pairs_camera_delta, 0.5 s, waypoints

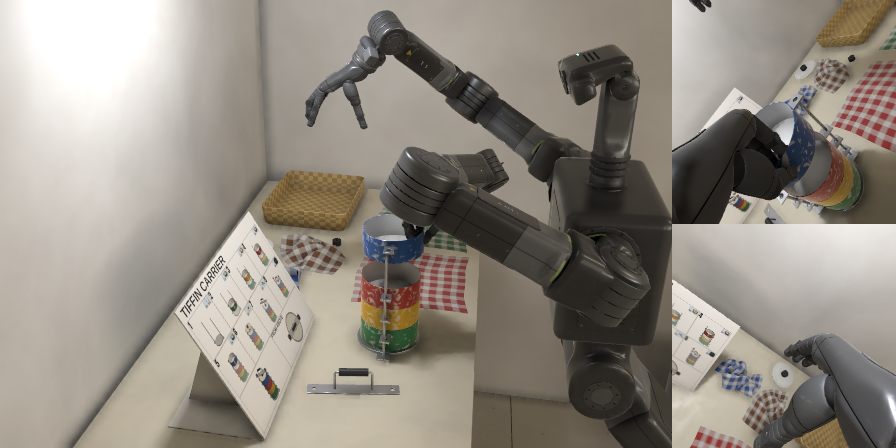R 2 -223 1584, 0 90 44, -98 -9 18, 96, tips 15 -12 123, 21 106 124, 4 106 125, -13 107 122, -28 104 102. L 179 27 1505, -13 86 49, 79 39 -48, 0, tips 16 -38 124, 21 -51 126, 3 -46 124, -13 -46 122, -27 -50 109. Base. Camera 954, 0 -90 -44

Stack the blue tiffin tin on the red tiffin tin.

R: position x=+0 y=+0 z=+0 | L: position x=+0 y=+17 z=+8 rotation rx=+0.0 ry=-0.1 rz=+0.1 grip=+1 thumb thumb_x=-4 thumb_y=-35 thumb_z=-19 index index_x=-3 index_y=+22 index_z=-11 middle middle_x=+2 middle_y=+6 middle_z=-4 ring ring_x=+1 ring_y=+4 ring_z=-2 little little_x=+0 little_y=+2 little_z=-1 | base forward=+0 left=+0 turn_left=+0.0
